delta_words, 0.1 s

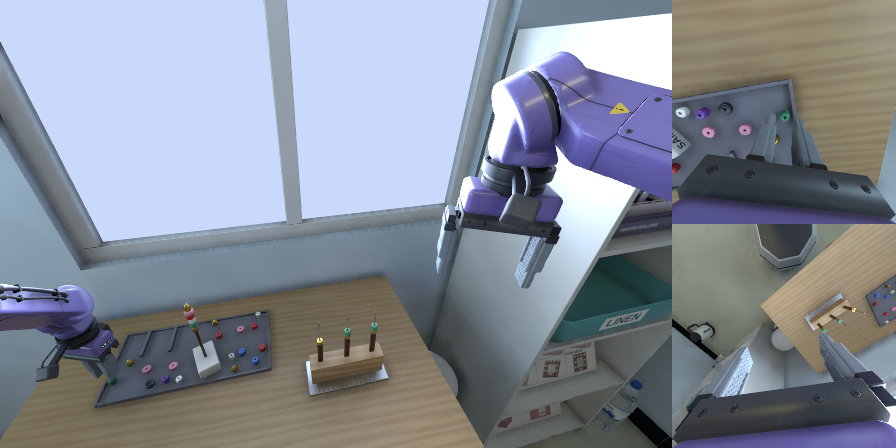R 202 250 301, 0 100 0, -97 0 25, 94. L -548 643 395, 0 100 -1, -99 0 12, 25. Base. Camera 699, 0 51 86, 100 0 0

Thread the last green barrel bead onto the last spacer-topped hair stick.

R right 1 near 1 L left 1 down 2 away 2 tipaway 0 B500500500
